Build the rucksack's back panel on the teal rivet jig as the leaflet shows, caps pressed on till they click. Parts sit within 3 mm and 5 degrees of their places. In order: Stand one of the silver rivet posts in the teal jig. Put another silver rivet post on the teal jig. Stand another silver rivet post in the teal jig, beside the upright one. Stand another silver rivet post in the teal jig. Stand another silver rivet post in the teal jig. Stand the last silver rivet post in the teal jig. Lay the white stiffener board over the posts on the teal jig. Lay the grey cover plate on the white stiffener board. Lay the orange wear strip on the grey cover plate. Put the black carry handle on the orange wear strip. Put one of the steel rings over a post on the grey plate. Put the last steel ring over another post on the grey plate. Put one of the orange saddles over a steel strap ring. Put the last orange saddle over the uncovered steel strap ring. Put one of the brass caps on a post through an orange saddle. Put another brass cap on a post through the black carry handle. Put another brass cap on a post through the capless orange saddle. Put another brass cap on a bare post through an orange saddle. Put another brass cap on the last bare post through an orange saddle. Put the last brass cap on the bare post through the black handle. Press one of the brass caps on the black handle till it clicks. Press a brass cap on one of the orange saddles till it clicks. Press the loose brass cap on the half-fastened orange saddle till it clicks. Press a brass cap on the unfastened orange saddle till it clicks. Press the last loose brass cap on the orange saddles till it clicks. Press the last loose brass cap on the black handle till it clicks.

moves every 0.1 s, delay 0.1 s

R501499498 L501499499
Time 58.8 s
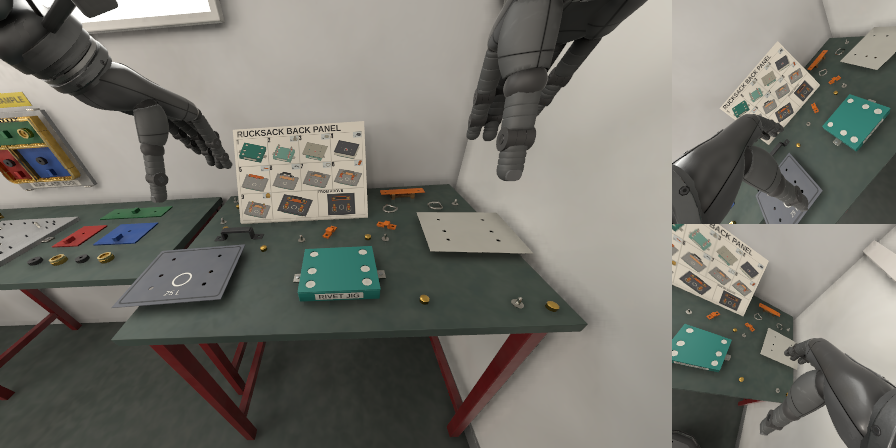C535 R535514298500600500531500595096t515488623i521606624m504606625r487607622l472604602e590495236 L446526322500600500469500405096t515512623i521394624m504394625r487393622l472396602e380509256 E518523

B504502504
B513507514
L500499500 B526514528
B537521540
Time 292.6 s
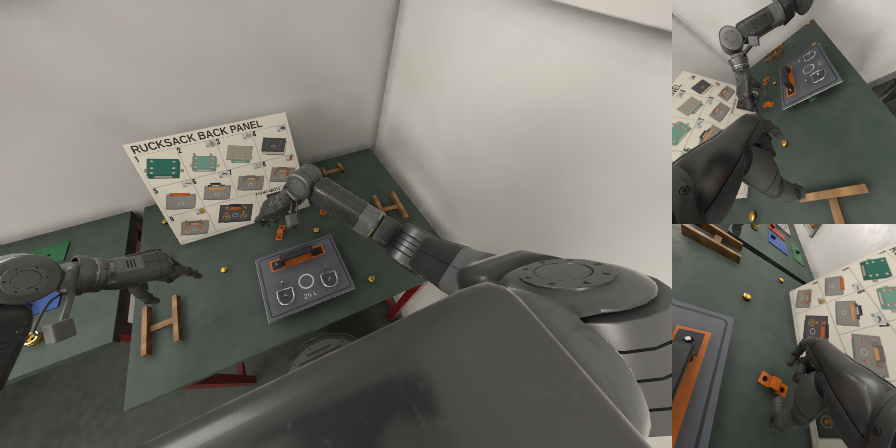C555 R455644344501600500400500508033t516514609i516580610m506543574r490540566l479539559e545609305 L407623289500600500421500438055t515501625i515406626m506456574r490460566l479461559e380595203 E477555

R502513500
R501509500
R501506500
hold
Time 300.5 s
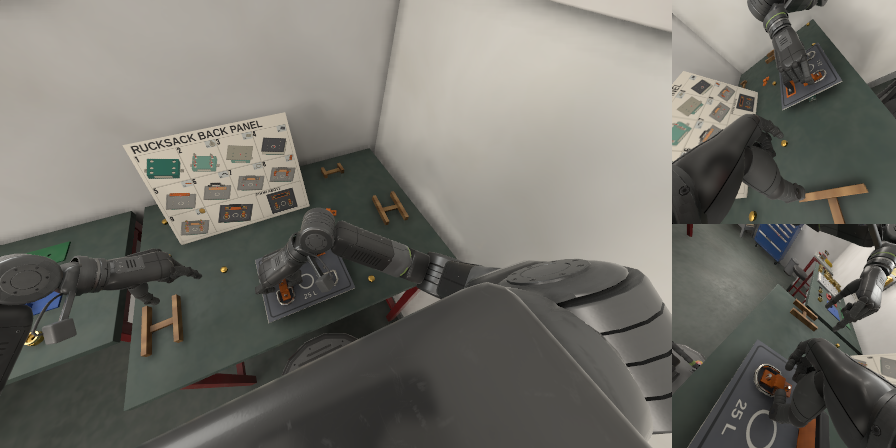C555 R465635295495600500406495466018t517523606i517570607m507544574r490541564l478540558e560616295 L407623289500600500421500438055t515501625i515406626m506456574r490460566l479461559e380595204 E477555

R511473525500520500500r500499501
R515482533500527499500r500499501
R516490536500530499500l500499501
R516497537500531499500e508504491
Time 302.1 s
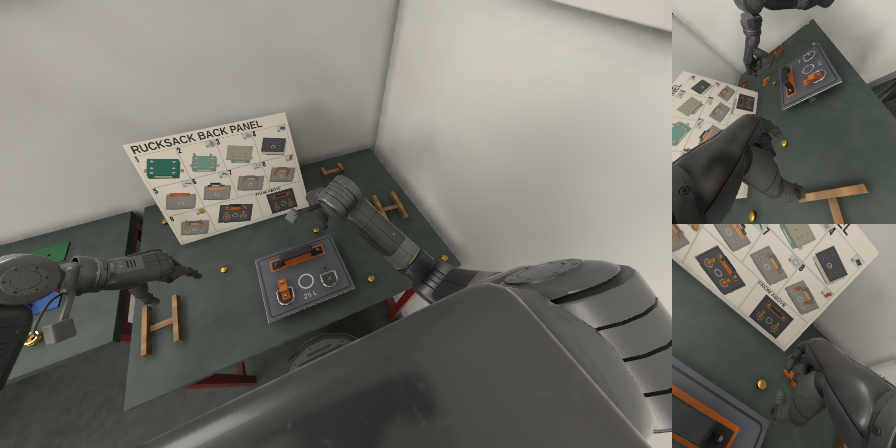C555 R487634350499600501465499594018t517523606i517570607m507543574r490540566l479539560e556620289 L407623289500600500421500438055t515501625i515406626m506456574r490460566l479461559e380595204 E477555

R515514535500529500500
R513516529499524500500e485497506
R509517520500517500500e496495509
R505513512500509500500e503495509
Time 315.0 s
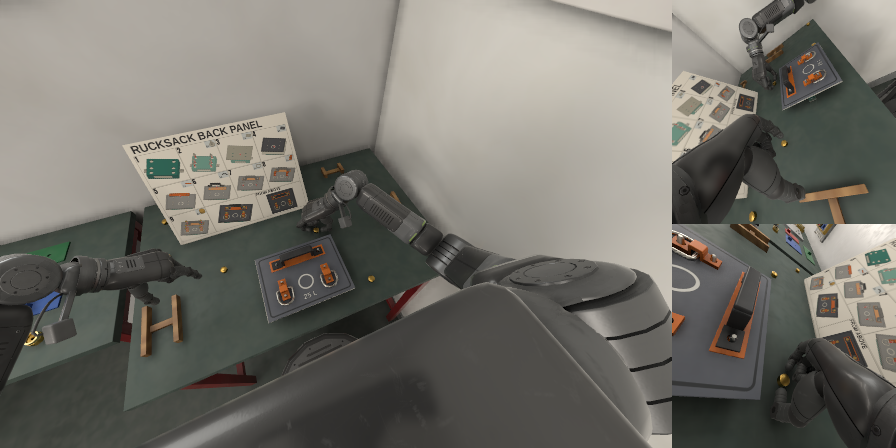C555 R483650346499600500400499499017t517525606i517569607m507544574r490540566l479539559e566611300 L407623289500600500421500438055t515501625i515406626m506456574r490460566l479461559e380595203 E477555

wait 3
Ri500500501
hold
hold
Rt501505500i501495500
hold
Ri500495500
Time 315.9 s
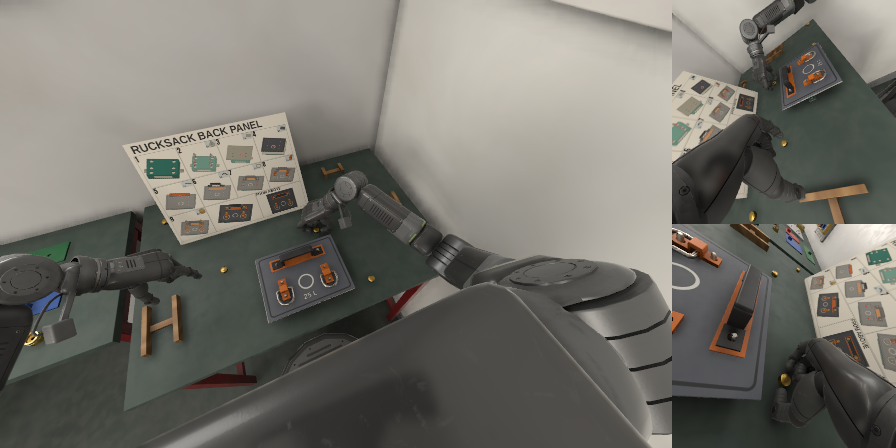C555 R483651346499600500400499499013t517527606i518566608m507544574r490540566l479539559e566611300 L407623289500600500421500438055t515501625i515406626m506456574r490460566l479461559e380595203 E477555

Rt500502500i500495500
Ri501495500
Rt500502500i501495500
Rt500499500i500499500
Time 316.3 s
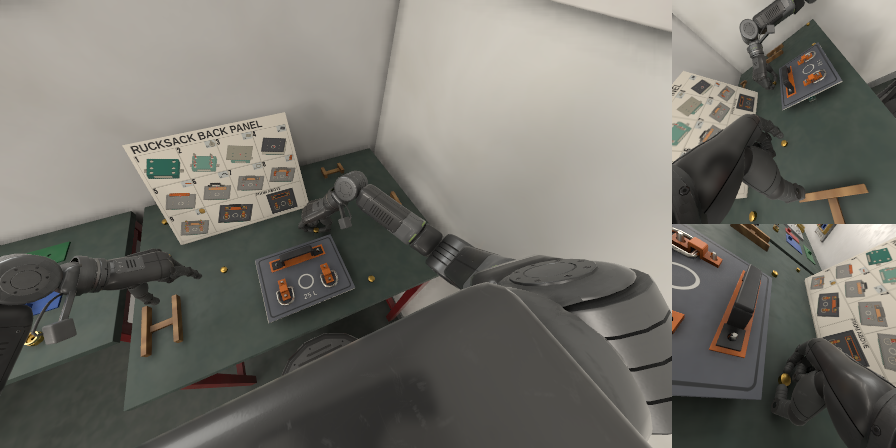C555 R483651346499600500400499499008t518530606i518561608m507544574r490540566l479539559e566611300 L407623289500600500421500438055t515501625i515406626m506456574r490460566l479461559e380595203 E477555

Rt500501499i500499499m500500499r500500499l500500499
Rt500502499i500498499m500500497r500500497l501500497
Rt500504499i500497499
Rm500500497r500500497
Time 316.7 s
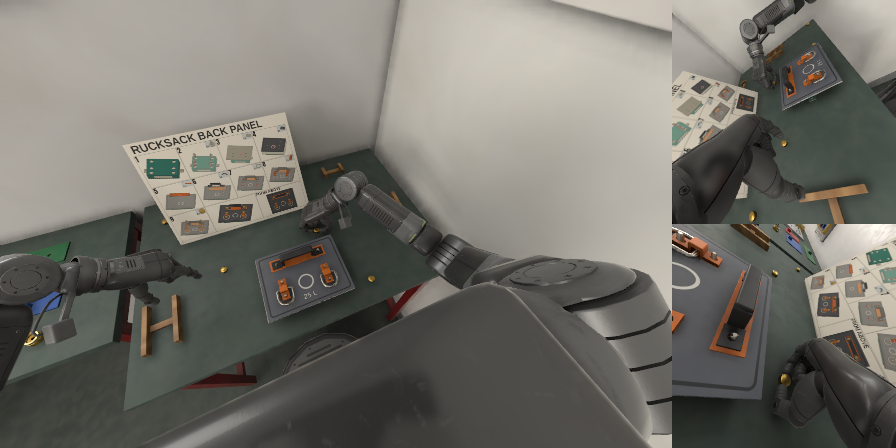C555 R483651346499600500400499499006t518531606i518560608m507544572r490540564l479539557e566611300 L407623289500600500421500438055t515501625i515406626m506456574r490460566l479461559e380595203 E477555

Rm500500497r500500497l500500498
Rm500500497
R501499499m500500497r500501498l500501498
R501496499
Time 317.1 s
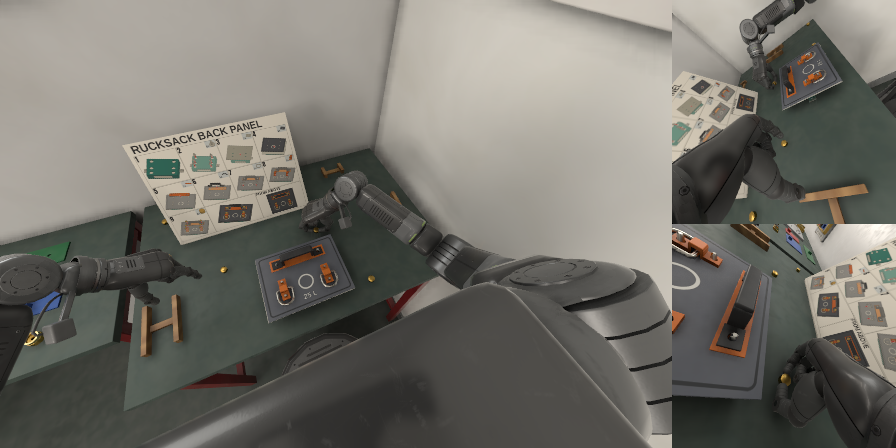C555 R483651346499600500400499499005t518532606i518560608m507544569r490540561l479539555e566611300 L407623289500600500421500438055t515501625i515406626m506456574r490460566l479461559e380595203 E477555

R501491500
R501480500i501496498m500500499r499501499
R501470498
R502459492500498500500
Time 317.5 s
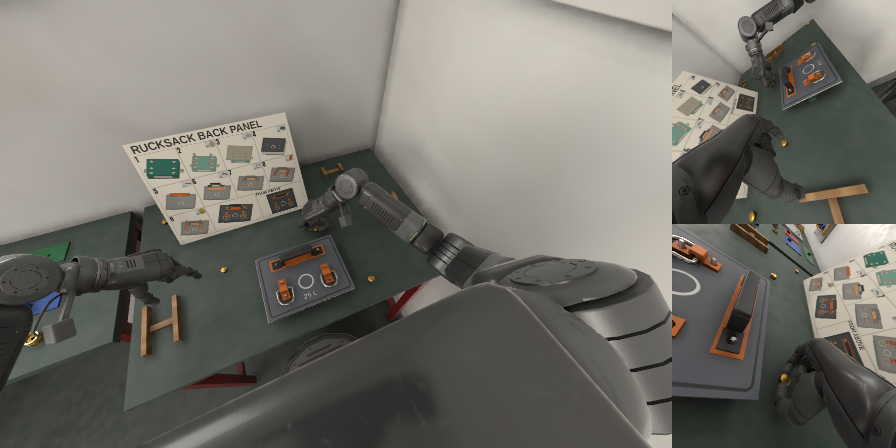C555 R483647346499600500400499499005t518532606i518560608m507544567r490541560l479540554e567610301 L407623289500600500421500438055t515501625i515406626m506456574r490460566l479461559e380594203 E477555

R504455484500495500500
R507459471500491500500
R510470459499488500500
R512485451499486499500e515503490
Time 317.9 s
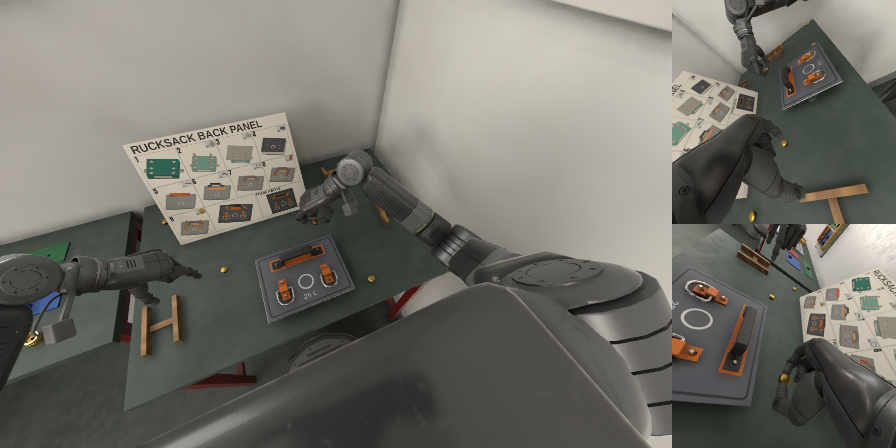C555 R484631340499600501400499493005t518532606i518560608m507544567r490541560l479540554e570607304 L407623289500600500421500438055t515501625i515406626m506456574r490460566l479461559e380594203 E477555

R513496448499485500500
R512505449499485500500
R511509454499486500500
R508512467500490500500
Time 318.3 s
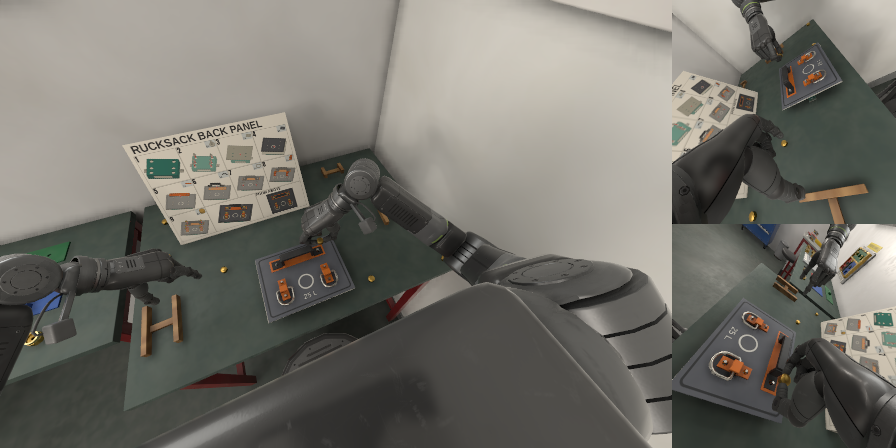C555 R490628317500600500404500471005t518532606i518560608m507544567r490541560l479540554e578609298 L407623289500600500421500438055t515501625i515406626m506456574r490460566l479461559e380595204 E477555

R505513480500493500500
R502509491
hold
hold
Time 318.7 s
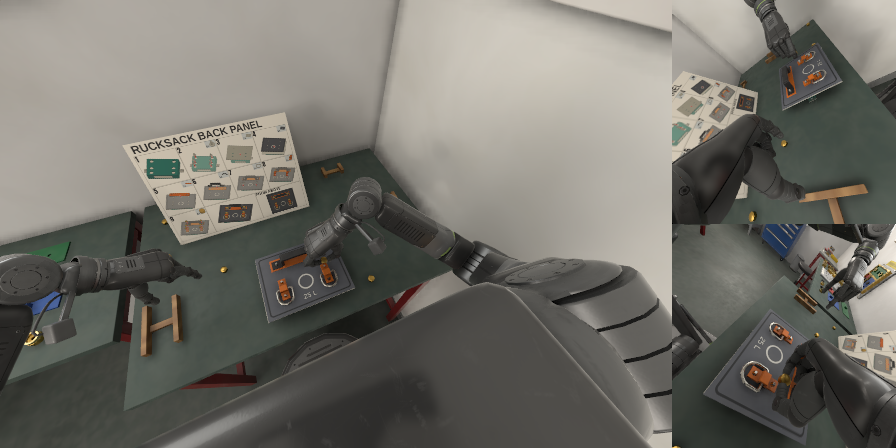C555 R491633310500600500407500463005t518532606i518560608m507544567r490541560l479540554e580610295 L407623289500600500421500438055t515501625i515406626m506456574r490460566l479461559e380595204 E477555

hold
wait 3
R501504501
R500510501
R500512501
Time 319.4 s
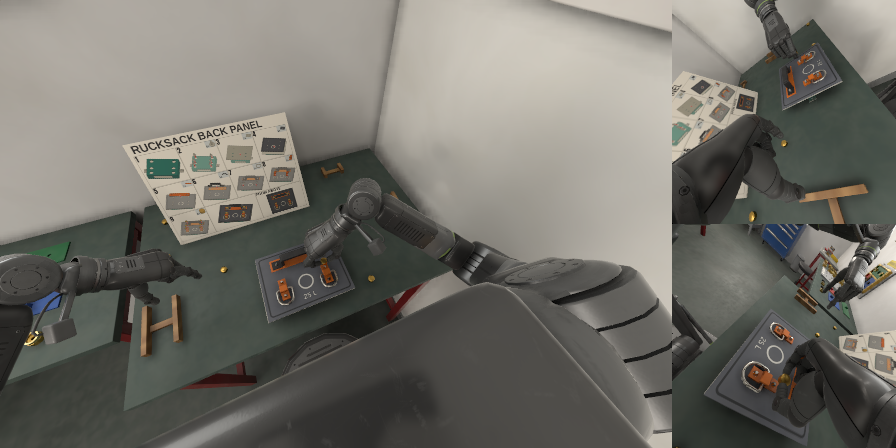C555 R491633310500600500407500463005t518532606i518560608m507544567r490541560l479540554e580610295 L407623289500600500421500438055t515501625i515406626m506456574r490460566l479461559e380595204 E477555

R500511500
R501509500
R501508500
R501505500
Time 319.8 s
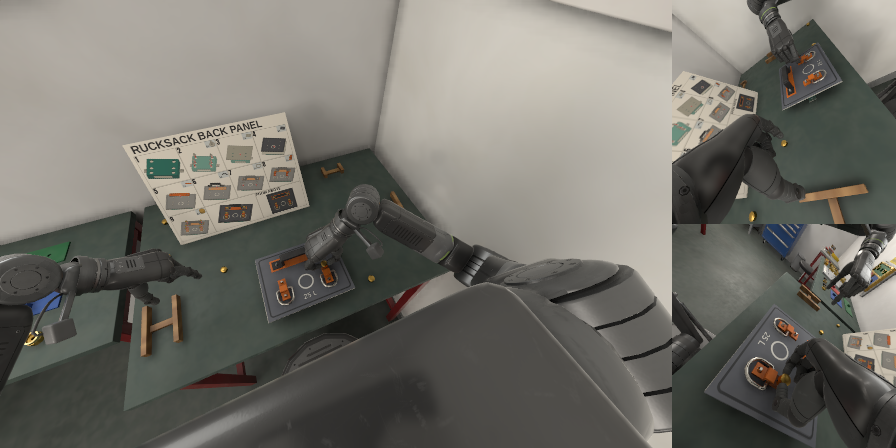C555 R491638310500600500407500463005t518532606i518560608m507544567r490541560l479540554e580611293 L407623289500600500421500438055t515501625i515406626m506456574r490460566l479461559e380594204 E477555

R501504500
hold
hold
hold
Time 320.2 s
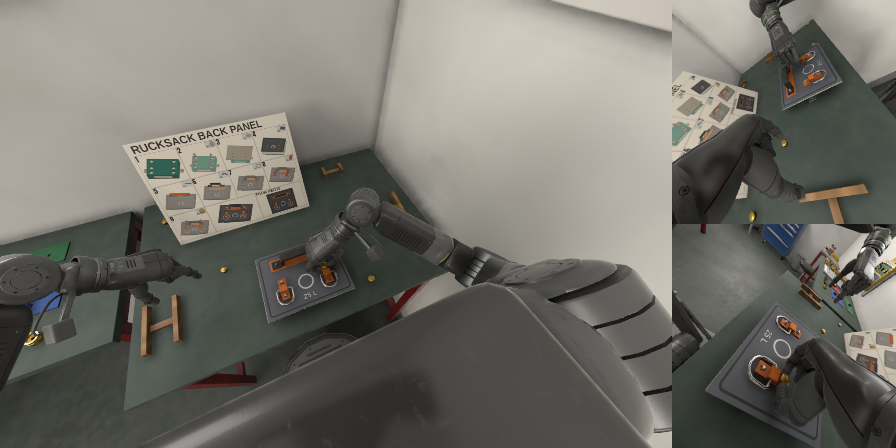C555 R491640310500600500407500463005t518532606i518560608m507544567r490541560l479540554e581611292 L407623289500600500421500438055t515501625i515406626m506456574r490460566l479461559e380594204 E477555

hold
Lt500501500i500498500
Lt500505499i500494499
Lt500508499i500491499
Lt500509498i500491498
Lt500507499
hold
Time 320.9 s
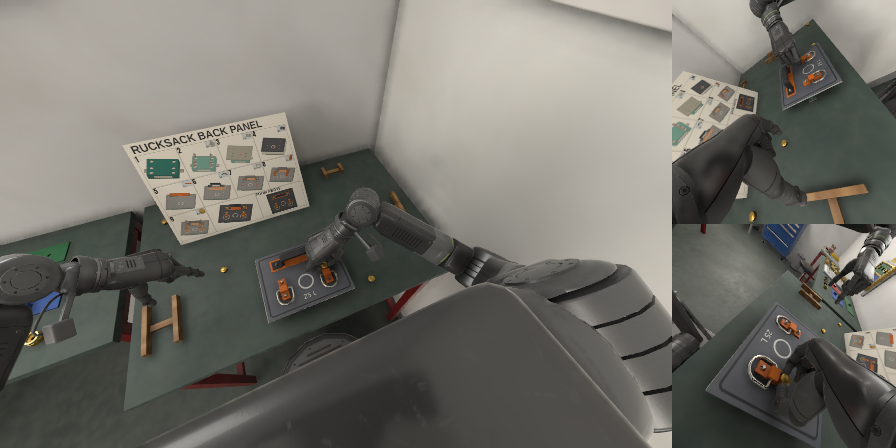C555 R491640310500600500407500463005t518532606i518560608m507544567r490541560l479540554e581611292 L407623289500600500421500438068t515509624i515396624m506456574r490460566l479461559e380594204 E477555

hold
hold
R500499500t500501500i500497499 L503499506500497499500t500492502i500503501
R500498500i500499500 L506500513500494499500t500487502i500508502
Rt500499500i500501500 L510506519500492500500t500485500i500512502
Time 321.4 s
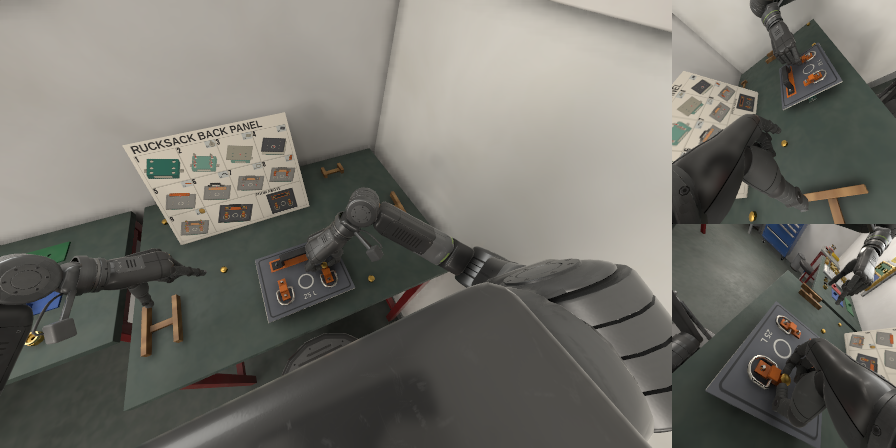C555 R491640310500600500407500463006t518532607i518561608m507544567r490541560l479540554e581611292 L408623291500600500423500436068t515509624i515396624m506456574r490460566l479461559e380596205 E477555

R501498501i500501500 L512513522500491500500t500489496i500514497
R501498501t500498500i500502500 L512518524500490500500t500491491i500511494
R500497500t500497500i500502499 L511520523500489500500t500489484i500510488
R500495500t500495499i500506499m500500501r500500501l500500501 L511521522500490500500t500490486i501511485
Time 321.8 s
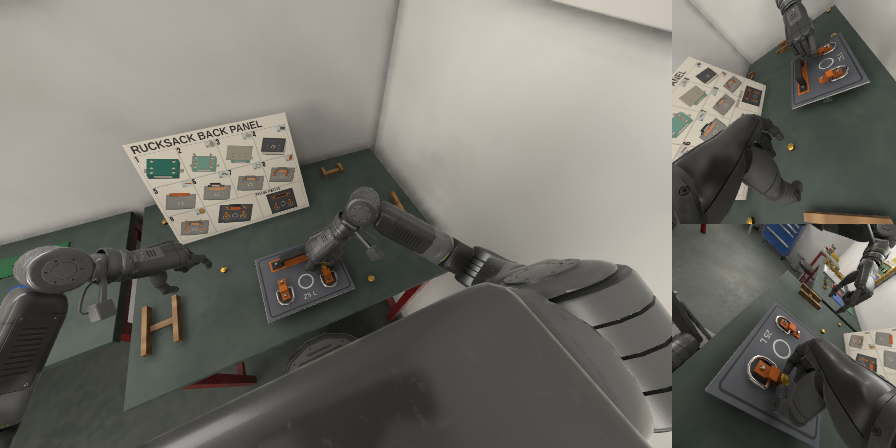C555 R491639310500600500407500463008t518530607i518563609m507544567r490541560l479540554e580611293 L412629300501600500432500427042t516492619i515414621m506456574r490460566l479461559e385601211 E477555

R501492500m500499504r500500502l500500502 L510521521500490500500t501488491i501511489
R502485504t499498500i499503500m500500505r500501503 L510522521500490500500t501489496i501510494
R504479510m499500505r500500503l500500502 L510523520500491500500t500497500i500500499
R507473519m499500504e497492514 L508521515501493500500t501490497i502510496m500500498r500500498l500500498
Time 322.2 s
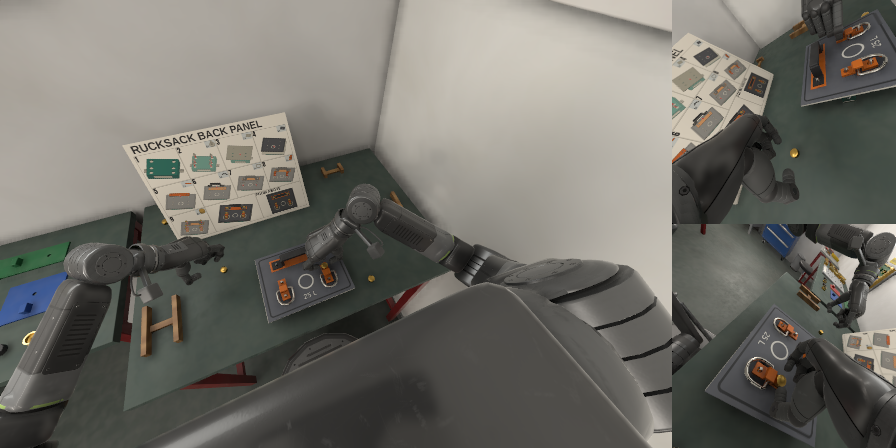C555 R491635311500600500407500463015t517526606i517568608m507544571r490542562l478540556e580609295 L416638308501600499443500418021t517478607i517427608m506456574r490460566l479461559e391607217 E477555

R510471527r500500502l500500502 L505517509501496501500t500500499i500504500m500501500r500500501l501500500
R511472531r500500502 L502511504500498501500m500500501r500500501l500500501
R511477530 Lt500502501i500500501m500500501l500500501
R509488523r500499501l501499501 Lt501491498i502510496m500500498r500500498l500500499
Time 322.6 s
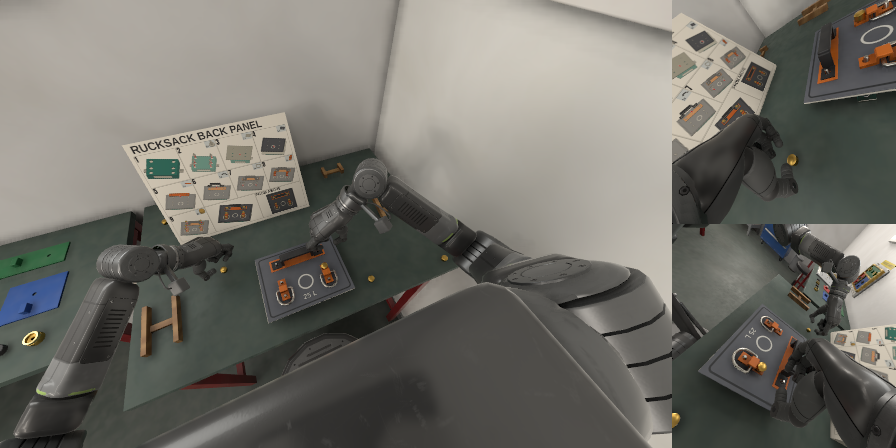C555 R495624321499600500407499463015t517526606i517568608m506543574r490542565l478540558e580604302 L418644312500600499447500415017t517476606i517431608m506457574r490460566l479461560e393609218 E477555

R506497515r500499501 Lt500499500i500499500m500500499r499500500l501500500
Li499497501m500500501
R501500501l500500501 Lr500500501l500500501
Lt500502501m500500501
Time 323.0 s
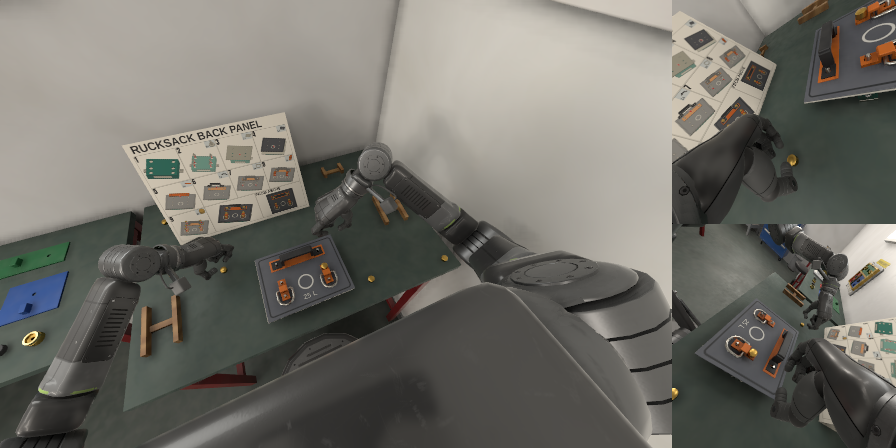C555 R497623327500600500407500463015t517526606i517568608m506543574r490541566l479539559e580603303 L418644312500600499447500415015t517474606i517432607m506457574r490460566l479461560e393609218 E477555

hold
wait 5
L499499499
hold
hold
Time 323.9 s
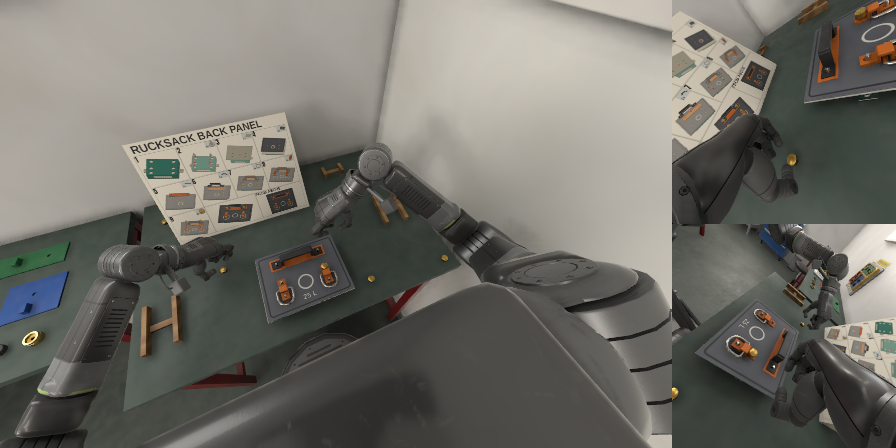C555 R497623327500600500407500463015t517526606i517568608m506543574r490540566l478539560e580603303 L417644312500600499447500415017t517475606i517431607m506457575r490460566l479461560e393609217 E477555

hold
L499506500
L499512499501500500500
L500514499
L500512499
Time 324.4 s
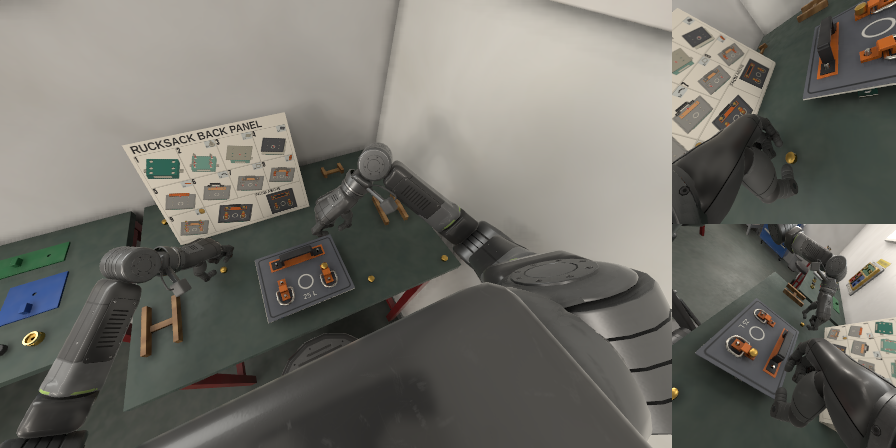C555 R497623327500600500407500463015t517526606i517568608m506543574r490540566l478539560e580603303 L417647311500600500447500415017t517475606i517431607m506457575r490460566l479461560e394609216 E477555

L500510500
L500506500
L500502500
hold
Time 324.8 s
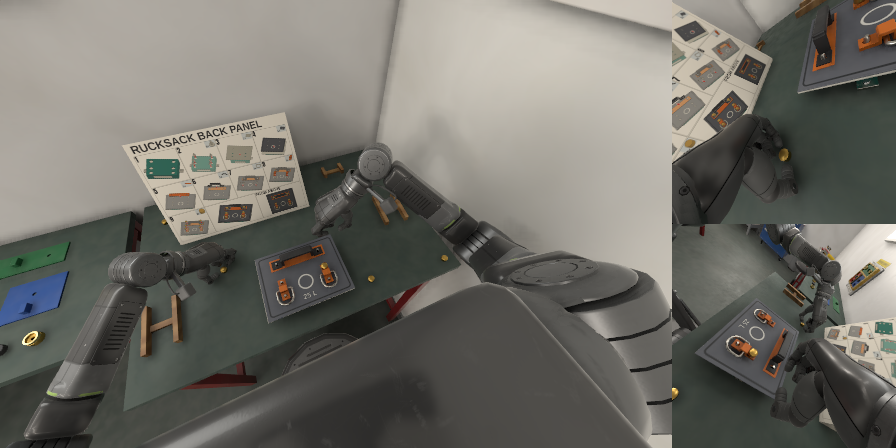C555 R497623327500600500407500463015t517526606i517568608m506543574r490540566l478539560e580603303 L417651312500600500447500415017t517475606i517431607m506457575r490460566l479461560e395610216 E477555

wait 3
L501499499
L502499499
hold
hold
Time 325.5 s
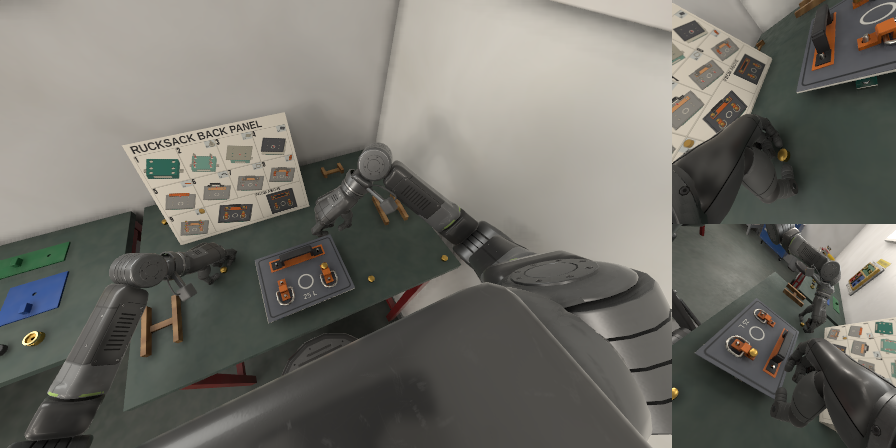C555 R497623327500600500407500463015t517526606i517568608m506543574r490540566l478539560e580603303 L417651311500600500447500415017t517475606i517431607m506457575r490460566l479461560e395610216 E477555

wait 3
Lt501495500i501505500
hold
hold
Lt500498500i500505500
hold
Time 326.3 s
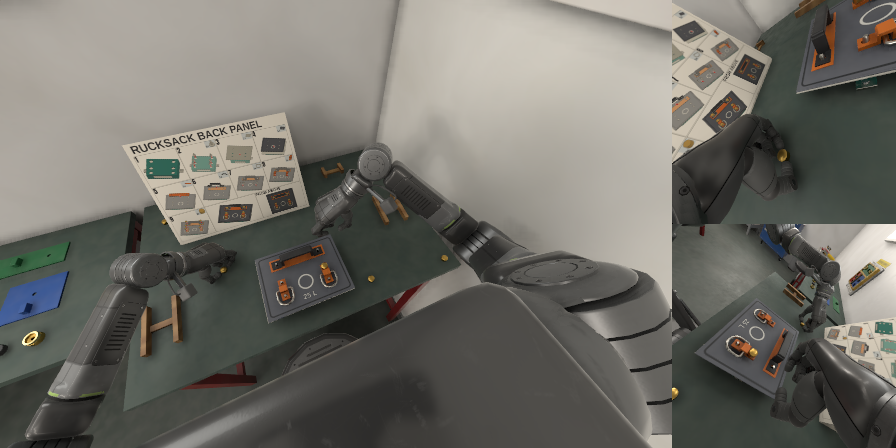C555 R497623327500600500407500463015t517526606i517568608m506543574r490540566l478539560e580603303 L417651311500600500447500415010t518471606i518436607m506457574r490460566l479461560e395610216 E477555

Lt500498500i500505500
Lt500497500i501505500
Lt500501500i500501500
Lt500499498i500502498m500500498r500500499l500500498
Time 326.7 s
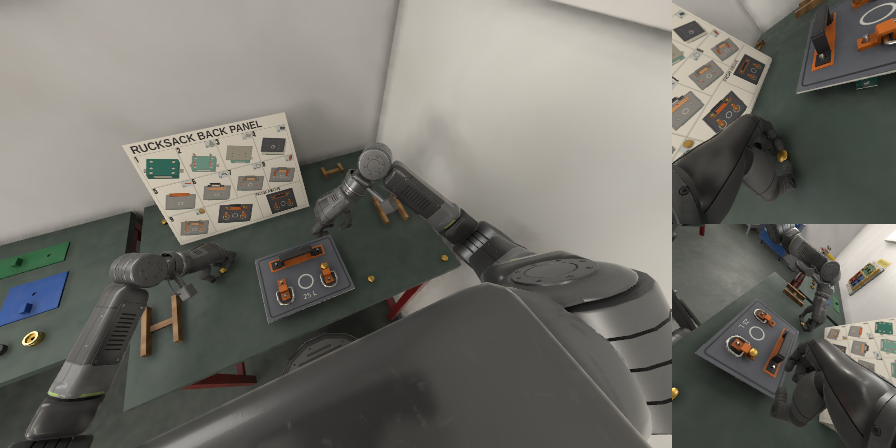C555 R497623327500600500407500463015t517526606i517568608m506543574r490540566l478539560e580603303 L417651312500600500447500415006t517469607i518440608m506457574r490460566l479461560e395610216 E477555

Lt500498498m500500497r500500497l501500497
Lt501496499i501503499m500500497
Lm500500497r500500497l501499497
Lt500498499m500500497r500500497
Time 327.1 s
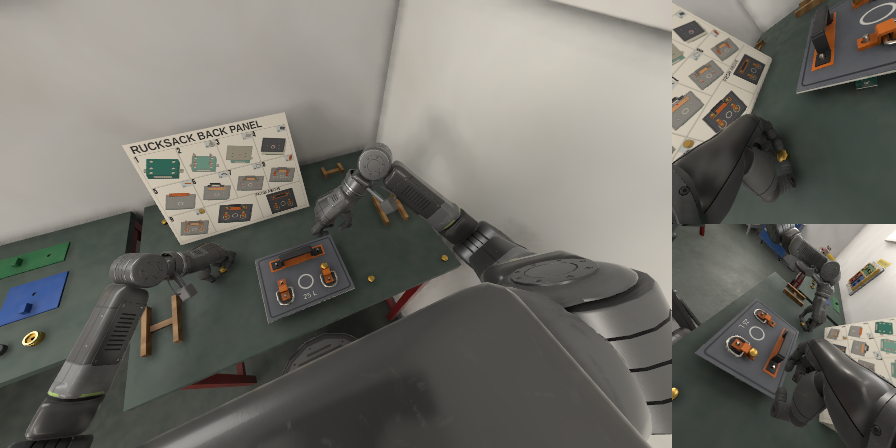C555 R497623327500600500407500463015t517526606i517568608m506543574r490540566l478539560e580603303 L417651311500600500447500415006t518469606i518440608m506457571r490460563l479461557e395610216 E477555

Lm500500497l500500498
Lm500500497r500499498l500499498
hold
L501495500
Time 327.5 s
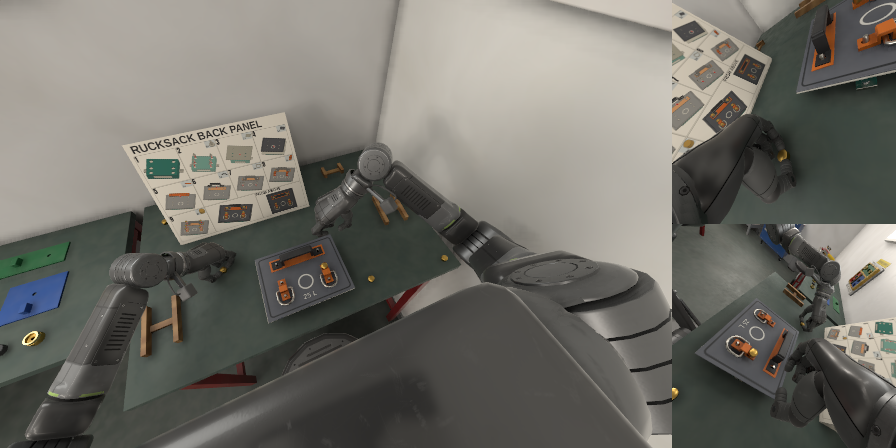C555 R497623327500600500407500463015t517526606i517568608m506543574r490540566l478539560e580603303 L417651311500600500447500415005t518468606i519440608m506457568r490459560l479460554e395610216 E477555

L502491500500499500500i500504498m500499499r499499499e502501501
L509483500500496500500e504503502
L519477499500491500500
L534473499500485501500
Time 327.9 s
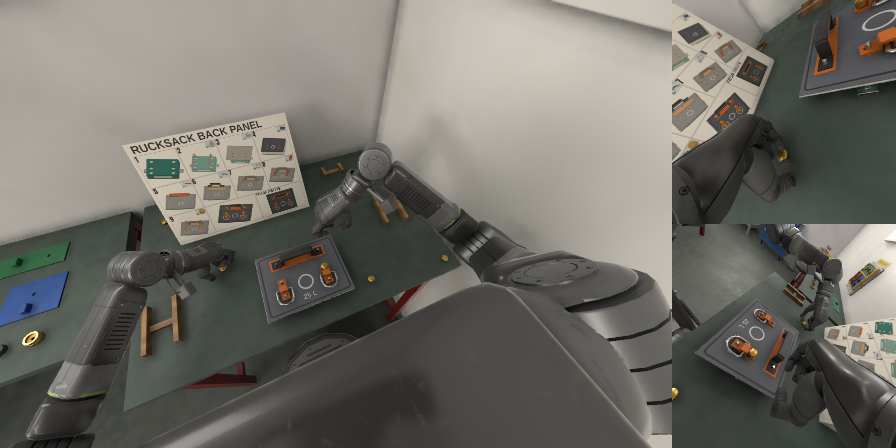C555 R497623327500600500407500463015t517526606i517568608m506543574r490540566l478539560e580603303 L420646312500600500450500413006t518468606i518440608m506456566r490458559l479459554e396611216 E477555

L546473500500480501500
L555475500500477500500
L556477500500476500500
L554481500500475500500
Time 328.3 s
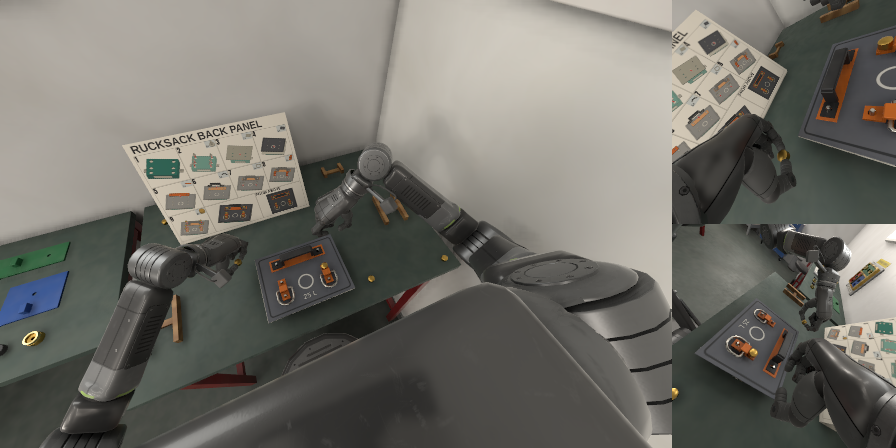C555 R497623327500600500407500463015t517526606i517568608m506543574r490540566l478539560e580603303 L438636312500600500476500403006t518468606i518440608m506456566r490458559l479459554e409618222 E477555

L550485501500477500500
L538493500500482500500e535509517
L524500500500489500500e515502510
L510503500500494500500e502499505
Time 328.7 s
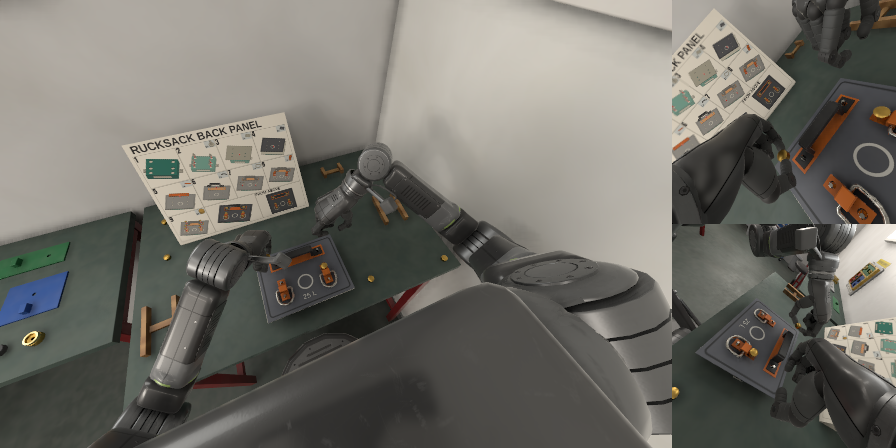C555 R497623327500600500407500463015t517526606i517568608m506543574r490540566l478539560e579603303 L456632312500600500504500400006t518468606i518440608m506456566r490458559l479459554e422623229 E477555

L503502499
L499501499500500500500
hold
hold
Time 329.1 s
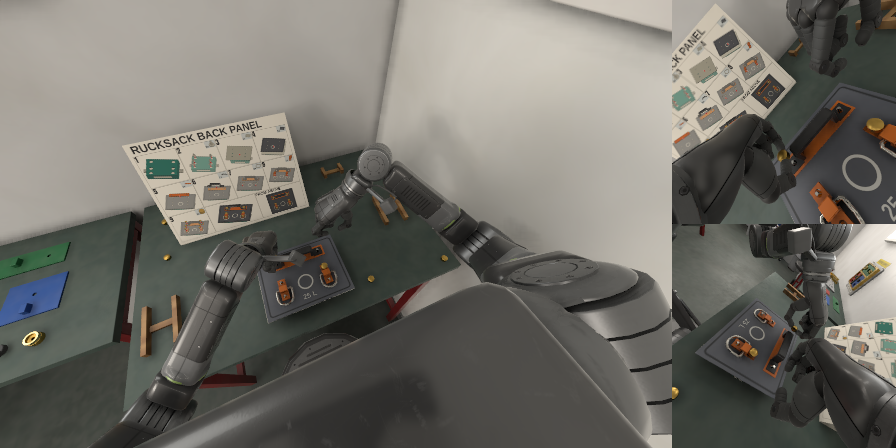C555 R497623327500600500407500463015t517526606i517568608m506543574r490540566l478539560e580603303 L458633312500600500507500400006t518468606i518440608m506456566r490458559l479459554e422622229 E477555

hold
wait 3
L498500499
hold
hold
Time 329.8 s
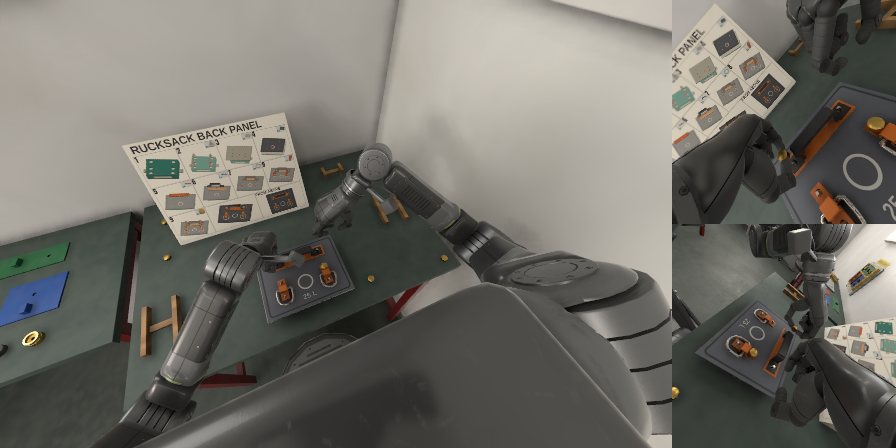C555 R497623327500600500407500463015t517526606i517568608m506543574r490540566l478539560e580603303 L457633312500600500507500400006t518468606i518440608m506456566r490458559l479459554e422622229 E477555

hold
L499504498502500499500
L499508497503500499500
L499511496503500499500
L499510498
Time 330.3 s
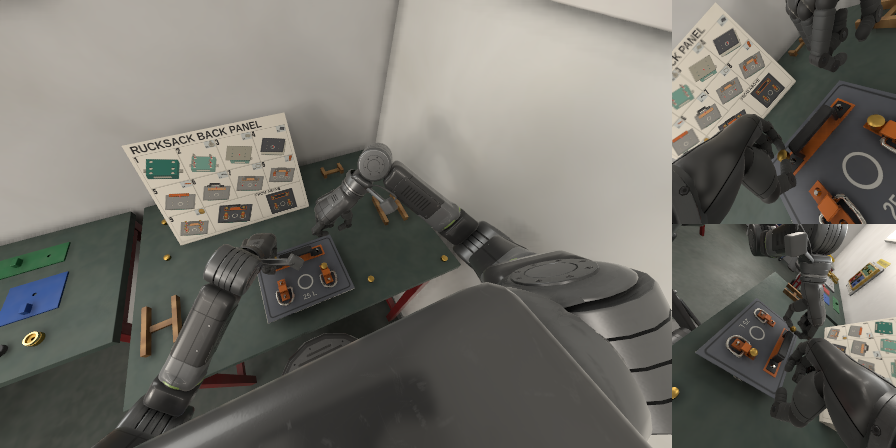C555 R497623327500600500407500463015t517526606i517568608m506543574r490540566l478539560e580603303 L457635311500600503507503400006t518468606i518440608m506456566r490458559l479459554e421623225 E477555

L499509499
L499507500
L500506500
L500504499
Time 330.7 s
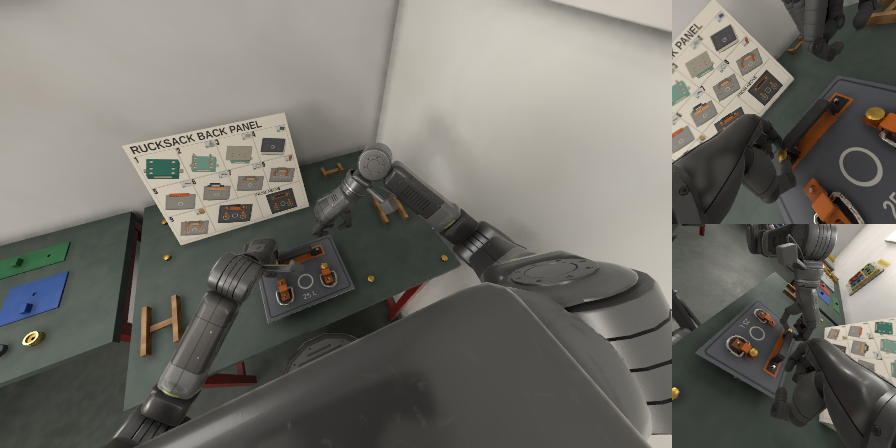C555 R497623327500600500407500463015t517526606i517568608m506543574r490540566l478539560e580603303 L457639311501600503507503400006t518468606i518440608m506456566r490458559l479459554e421623223 E477555

hold
hold
hold
Lt500499500i501502499
Lt499500500i500501500
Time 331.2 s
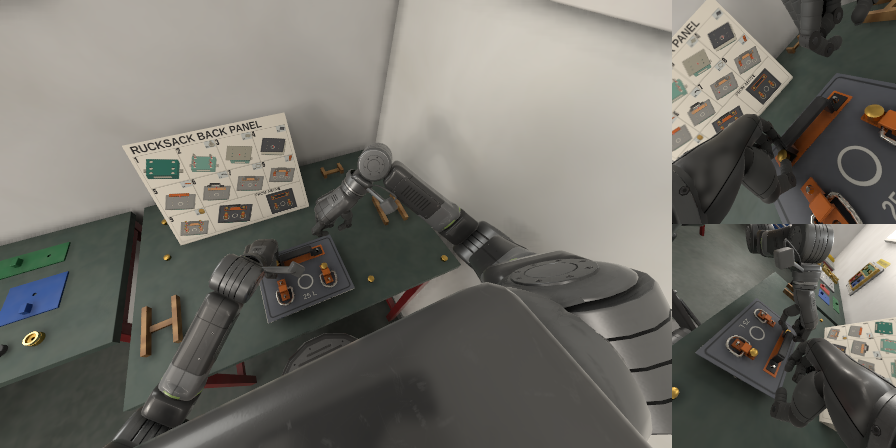C555 R497623327500600500407500463015t517526606i517568608m506543574r490540566l478539560e580603303 L457640311501600503507503400006t518468606i518440608m506456566r490458559l479459554e421624223 E477555

Lt500501500i500499500
Lt500502500i499498500
Lt500503500i499498500
Lt500503500i500497500
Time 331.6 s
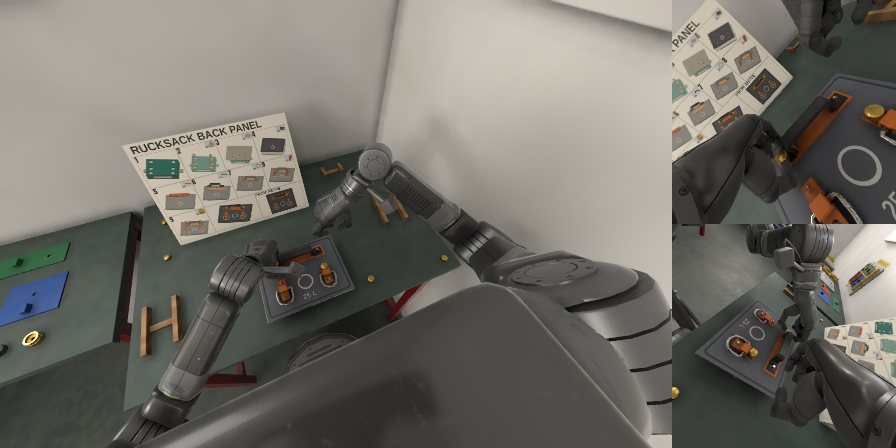C555 R497623327500600500407500463015t517526606i517568608m506543574r490540566l478539560e580603303 L457640311501600503507503400009t518470607i518437608m506456566r490458559l479459554e421624223 E477555

Lt499505500i499493500m500500503r500500502l500500502
Li499494499m500501505l500502503
Lm500500506
Lm500500505r500500502l501501503
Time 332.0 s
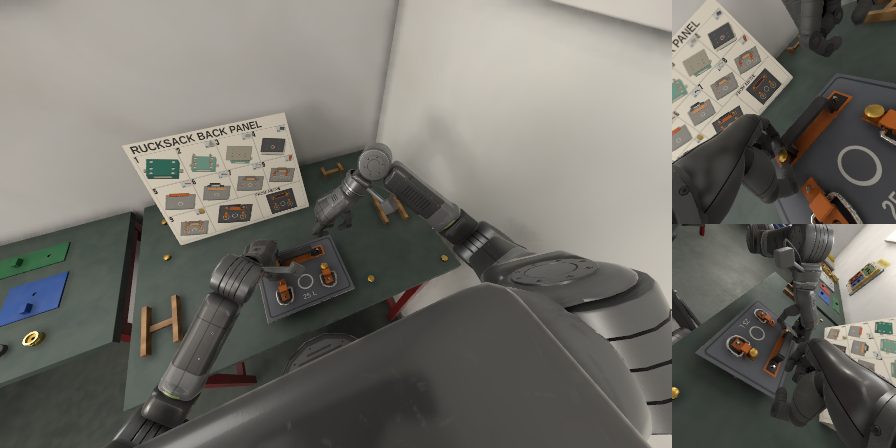C555 R497623327500600500407500463015t517526606i517568608m506543574r490540566l478539560e580603303 L457640311501600503507503400017t517475607i517431608m506456571r490459561l478461556e421624223 E477555

L499497500r500500502
L499492500r500500502
L494486500500499500500r500500502l500500502
L484482501499498500500
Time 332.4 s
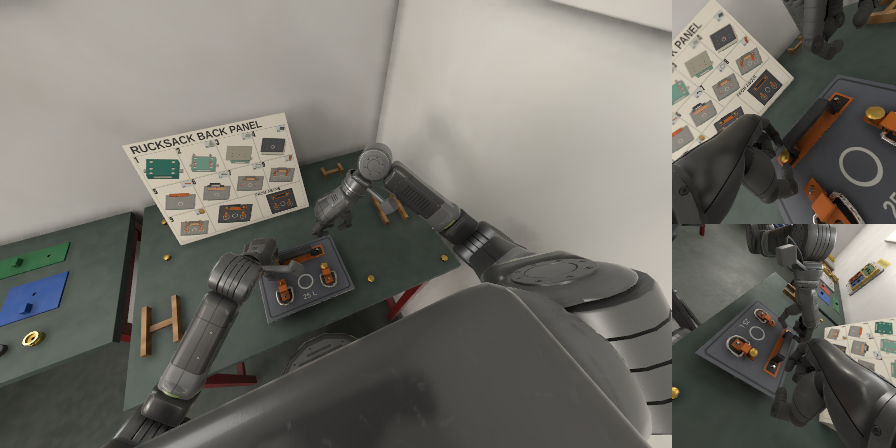C555 R497623327500600500407500463015t517526606i517568608m506543574r490540566l478539560e580603303 L457637311501600504508503400017t517475607i517431608m506456574r490459564l479461559e421623224 E477555

L469482503499497500500
L454485505500495500500r500501501
L444489506500493500500
L440492506499493500500r500501501
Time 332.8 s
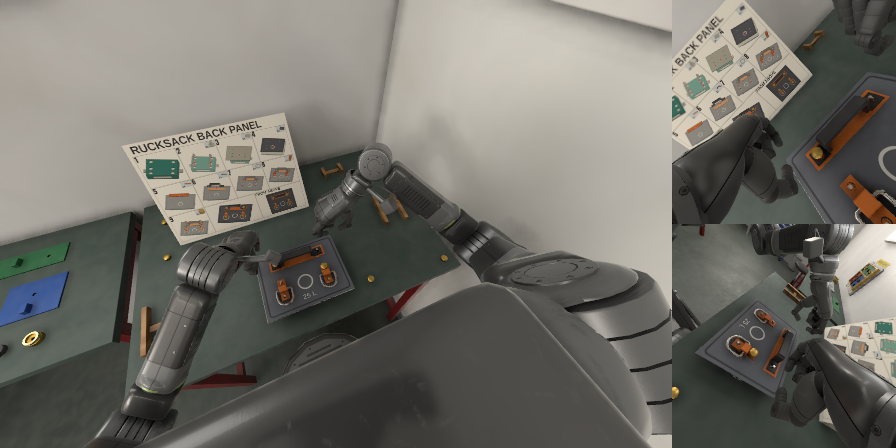C555 R497623327499600500407500463015t517526606i517568608m506543574r490540566l478539560e580603303 L440631313501600503514503401017t517476607i517431608m506456574r490459565l478461560e413620224 E477555

L440494507499493500500
L440496507499493500500
L441497506500493500500
L441498506500493500500
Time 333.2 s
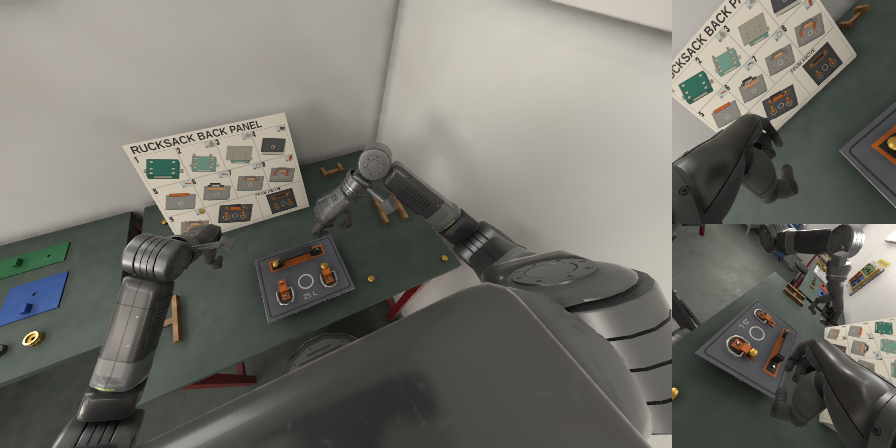C555 R497623327500600500407500463015t517526606i517568608m506543574r490540566l478539560e580603303 L417630316501600502523501403017t517476607i517431608m506456574r490460566l478461560e404616223 E477555

L441500506499493500500
L441502507499493501500
L441504507500493501500
L442508506500493500500
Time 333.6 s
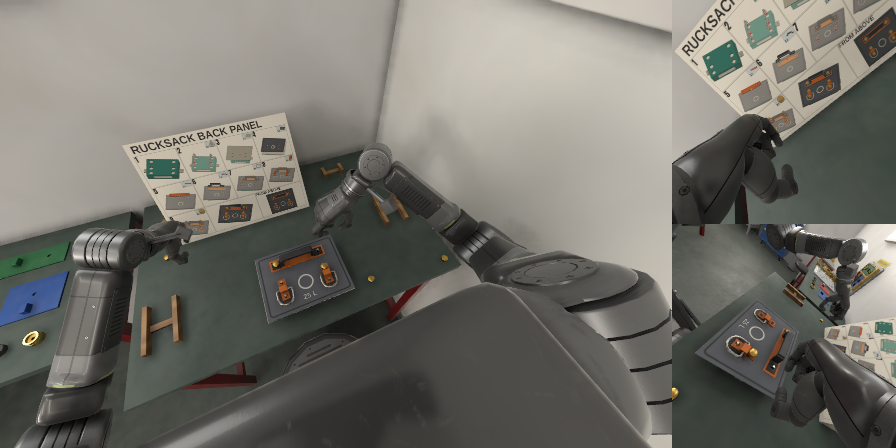C555 R497623327500600500407500463015t517526606i517568608m506543574r490540566l478539560e580603303 L393631319500600500533500406017t517476607i517431608m506456574r490460566l478461560e397611223 E477555

L445514505500493500500
L452523505500494500500
L465527504500496501500
L481526502500498501500
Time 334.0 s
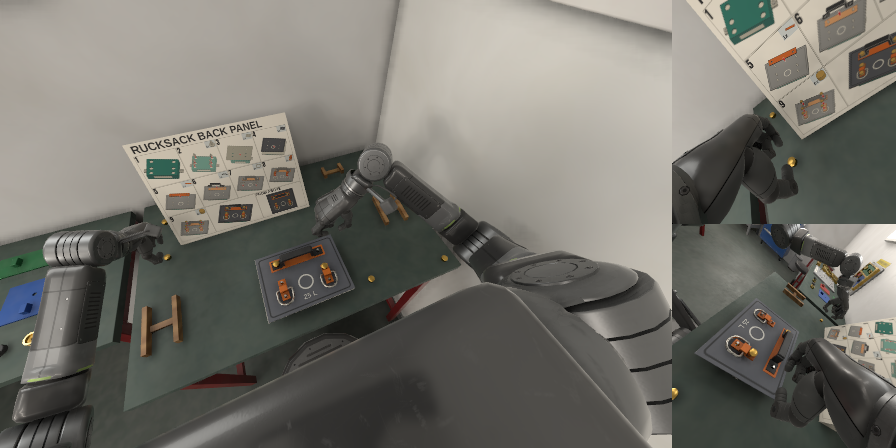C555 R497623327500600500407500463015t517526606i517568608m506543574r490540566l478539560e580603303 L373639321501600500540499408017t517476607i517431608m506456574r490460566l478461560e394609223 E477555

L494519500
L500509499
hold
hold
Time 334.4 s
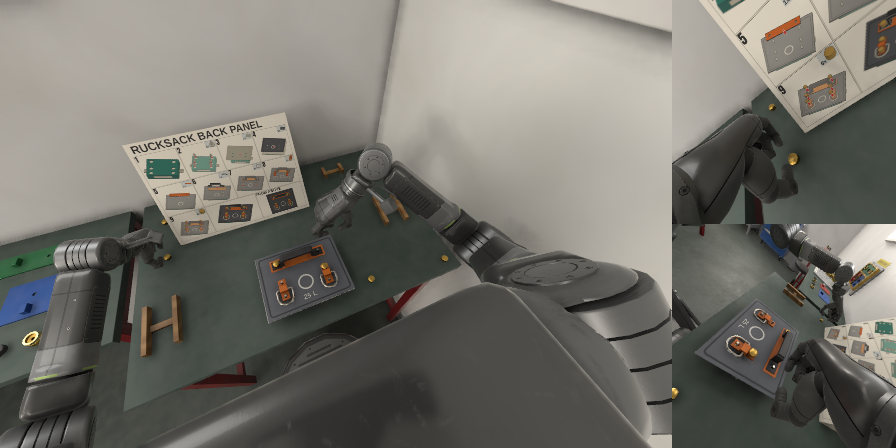C555 R497623327500600500407500463015t517526606i517568608m506543574r490540566l478539560e580603303 L372644321500600500541500409017t517476607i517431608m506456574r490460566l478461560e395609223 E477555

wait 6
L502499500
hold
hold
L500498499
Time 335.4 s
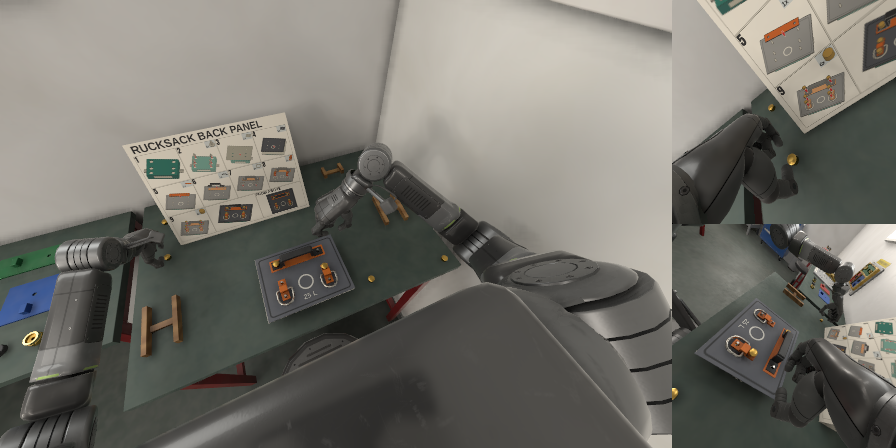C555 R497623327500600500407500463015t517526606i517568608m506543574r490540566l478539560e580603303 L372644321500600500541500409017t517476607i517431608m506456574r490460566l478461560e395609223 E477555

hold
hold
L501505499
L501510498
L501514498
